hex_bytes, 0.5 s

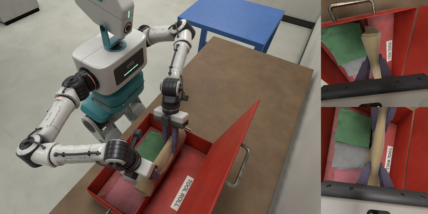R -23 782 335, 37 92 15, 83 -25 -50, 26. L 45 783 449, 2 91 -41, 82 -25 -51, 27. Base. Camera 904, 0 76 65, 100 -1 0

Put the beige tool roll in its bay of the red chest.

7AD9AE8FB7E37F880CD5F85F9A58F5800800800D5C800800800
